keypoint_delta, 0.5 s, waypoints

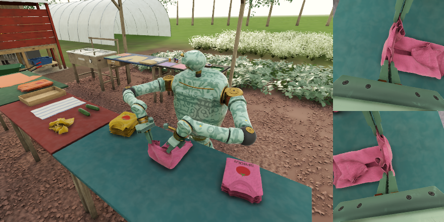R -105 643 816, 29 90 -32, -60 -8 -79, 3. L 4 646 738, -41 90 18, 57 9 81, 4. Base. Camera 786, -1 48 88, 100 2 0

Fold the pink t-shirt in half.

R510493515497499494503500501 L511493515496499495501499503 B500500500
